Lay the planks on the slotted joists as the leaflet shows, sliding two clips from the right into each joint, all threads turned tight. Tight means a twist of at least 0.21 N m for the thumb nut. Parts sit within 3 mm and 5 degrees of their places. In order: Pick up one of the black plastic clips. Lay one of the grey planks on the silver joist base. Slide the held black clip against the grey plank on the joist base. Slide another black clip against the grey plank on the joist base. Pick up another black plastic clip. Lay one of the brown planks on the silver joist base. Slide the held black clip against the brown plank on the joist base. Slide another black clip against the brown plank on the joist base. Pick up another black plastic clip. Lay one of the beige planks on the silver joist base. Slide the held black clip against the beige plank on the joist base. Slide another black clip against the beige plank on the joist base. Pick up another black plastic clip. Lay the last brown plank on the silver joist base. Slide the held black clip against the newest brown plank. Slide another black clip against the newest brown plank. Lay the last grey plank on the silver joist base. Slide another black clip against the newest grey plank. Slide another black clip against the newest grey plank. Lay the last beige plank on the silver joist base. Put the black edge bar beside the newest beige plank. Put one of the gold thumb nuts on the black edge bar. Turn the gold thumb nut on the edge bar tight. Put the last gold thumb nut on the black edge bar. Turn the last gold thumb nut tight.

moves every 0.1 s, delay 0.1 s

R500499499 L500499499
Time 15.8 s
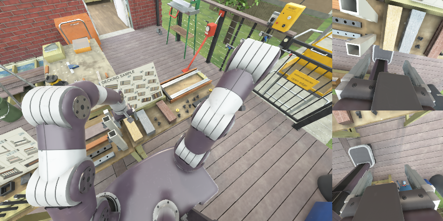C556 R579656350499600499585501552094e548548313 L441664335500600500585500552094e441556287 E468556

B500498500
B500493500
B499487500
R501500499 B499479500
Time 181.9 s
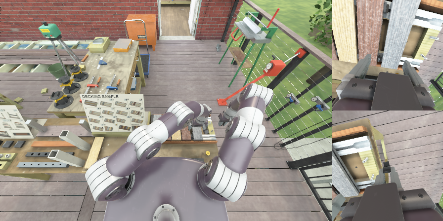C555 R601708359500600500600500500019e583591327 L550702347500600500600500500094e510601313 E500555

R446515501 L448500488
R446515500 L447500487
R452513500 L447500488
R461510501 L450500489
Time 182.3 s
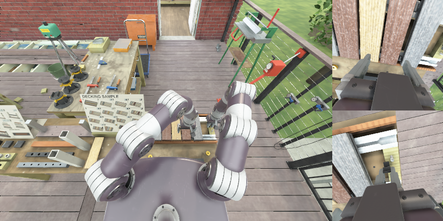C555 R578715359501600500600499500019e569593334 L527701341501600501600499500094e501585314 E500555

R472506501 L459501490499499501500
R481503500 L469501493
R486500500 L483500496
R489500501 L494500499
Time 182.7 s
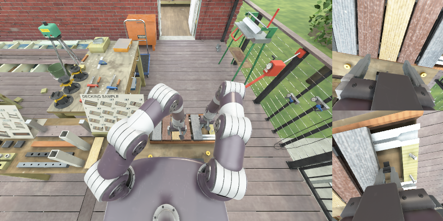C555 R569716359500600500600500500019e563594336 L514701338501600500600499501094e495580315 E500555

R493500501
hold
hold
hold
R505495500 L488500498
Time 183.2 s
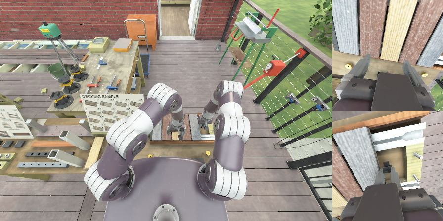C555 R567716359500600500600500500019e561594336 L514701338500600500600500501094e495581315 E500555

R510488500 L475500495
R512478501 L461500492
R512471502500497500500 L452500489
R510477504500492500500 L447501487
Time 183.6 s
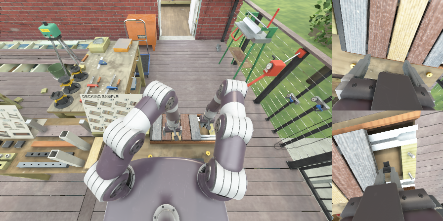C555 R571712359500600500600500500019e564590334 L505701336500600500600500501094e491578317 E500555

R509489505500487500500 L446501487
R509498508500483499500 L445501488
R509500509500480499500 L445500488
R508500510500480499500 L445501487
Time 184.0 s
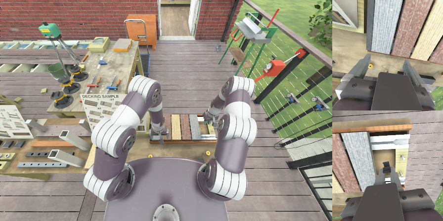C555 R575706362500600500598500520019e566586332 L481701330500600500600500501094e474575321 E500555

R508500509500480500500 L446501487
R509501509500480500500e503503499 L446500488e454499509
R509501509500480499500e505506501 L445500489
R509500509500480499500e504505502 L445501488500499501500
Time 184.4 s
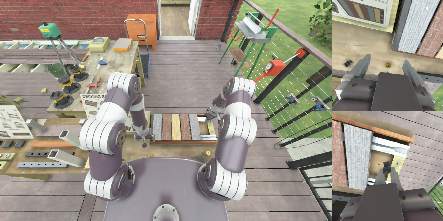C555 R579706365500600500588500548019e568588333 L459701324501600500600499501094e455574325 E500555

R509500509500480500500e505505502 L445501488
R509500509500480500500 L446500487
R510500509500480499500 L446500488
R509500509500480499500 L446500488
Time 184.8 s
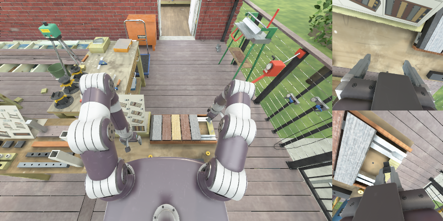C555 R583707369500600500570500571019e571592333 L437702319502600500600498502094e432575322 E500555

R509500509500480500500 L445500488
R509501509500480500500 L445500487
R510501509501480500500 L446501487
R509500509500480500500 L446500488
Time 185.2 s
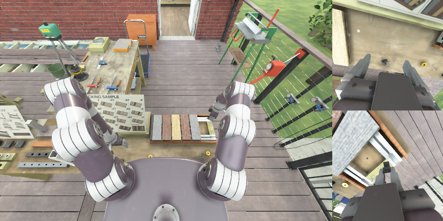C555 R587707373500600500547500588019e573594334 L415702314502600501600498502094e412575312 E500555

R510500509500480499500 L445500489
R509500509500481499500 L446500489499499502500
R509501509501481500500 L446499490
R508501508500483500500 L445498490e477503474
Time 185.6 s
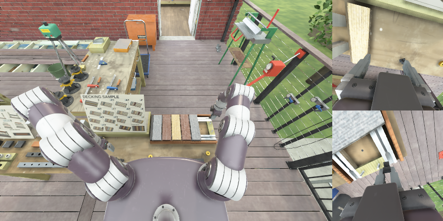C555 R591707376500600500520500598019e574597334 L394703308500600500600500503094e398576302 E500555

R508504507500485500500 L445498490500500500500
R505511505500490499500 L454498491
R503519503500495500500 L466499493
R501521501500498500500 L481500497
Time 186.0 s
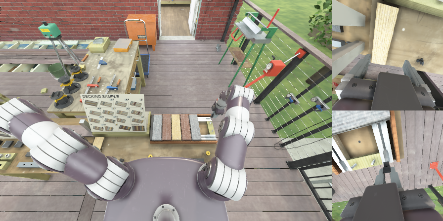C555 R594709379500600500502500600019e576603335 L374701304501600500600499503094e391577294 E500555

R501516501 L493500499
R501509501
hold
L500500501
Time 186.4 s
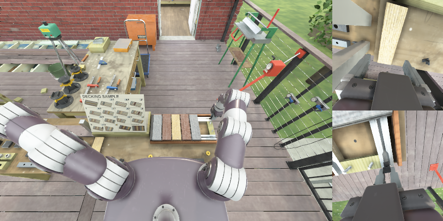C555 R594714378500600500500500600019e576606335 L371701303500600500600500503094e390578293 E500555

R500500500
hold
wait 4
R501501501 L501500501
R502501501
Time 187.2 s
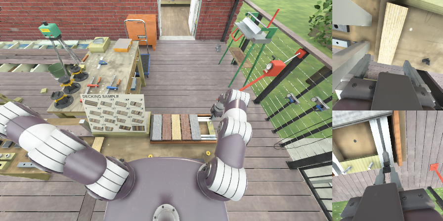C555 R594714378500600500501500600019e576606335 L371701303500600500600500503094e390578293 E500555

hold
hold
hold
R499503501
R497505501
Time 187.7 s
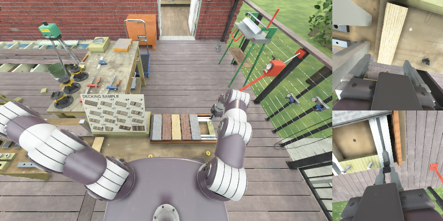C555 R594715379500600500501500600019e576607335 L371701303500600500600500503094e390578293 E500555

R496506501
R496505501
R496504501
R495504502
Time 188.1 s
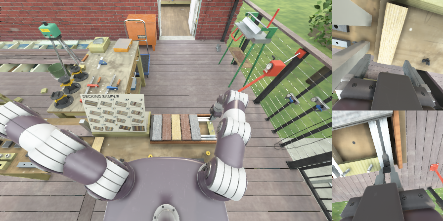C555 R592717379500600500501500600019e575608336 L371701303500600500600500503094e390578294 E500555

R495504503
R496504502
R497505501
R498505500
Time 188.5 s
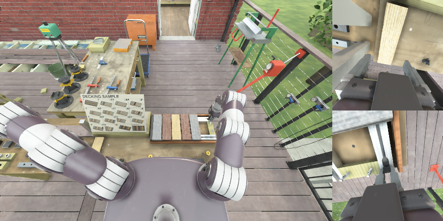C555 R591718379500600500501500600019e574610336 L371701303500600500600500503094e390578294 E500555

R499504500
hold
hold
R493503500
R485502500
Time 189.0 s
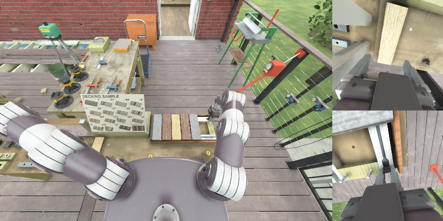C555 R589718379500600500501500600019e573609337 L371702304500600500600500503094e390578294 E500555

R477501500
R471500500
R467500501
R466500501
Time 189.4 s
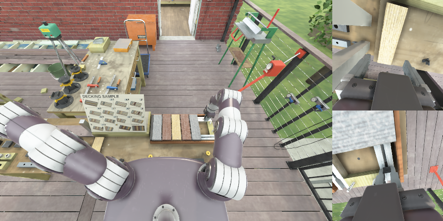C555 R578718379501600500501500600019e566607338 L371701303500600500600500503094e390578293 E500555

R471500501
R479500501
R485500501
R489500501500500501510
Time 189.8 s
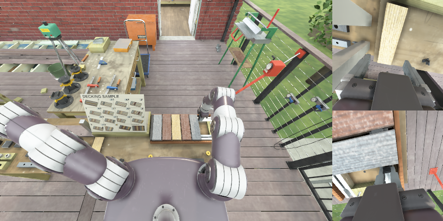C555 R569718379500600500501500600019e560605339 L371701303500600500600500503094e391578293 E500555

R494500501500500501509
hold
R501501500500500500500
hold
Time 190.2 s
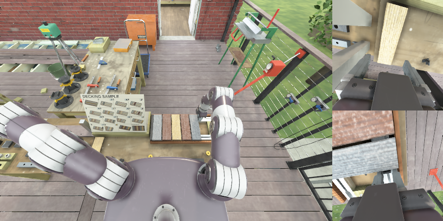C555 R567718379500600500501500600028e560605339 L371702303500600500600500503094e391578293 E500555

hold
hold
R503495501
R504487500500500500518
R501478499
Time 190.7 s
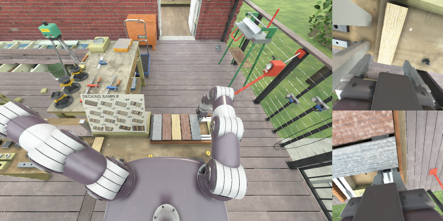C555 R568716379500600500501500600045e560603339 L371702303500600500600500503094e391578293 E500555

R493474496500499500500
R478482488500497500500
R465493481499496500500
R455499476499496500500
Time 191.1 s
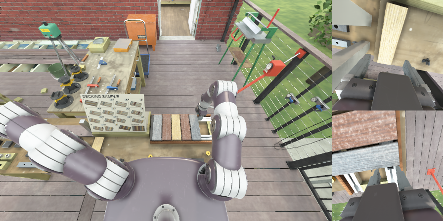C555 R560708374500600500497500600046e555593337 L371701303500600500600500503094e390578294 E500555

R452501474500495501500
R450502473500495501500
R450501473499495501500
R450501473499495500500
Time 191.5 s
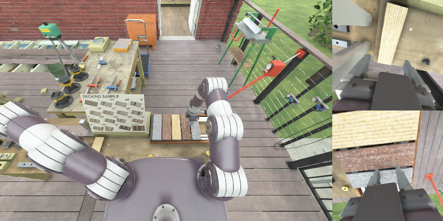C555 R539708364500600500491500600046e541588335 L371702303500600500600500503094e391578294 E500555

R450501473499495500500
R450502472499495501500
R450501473500495501500
R450501473500495501500
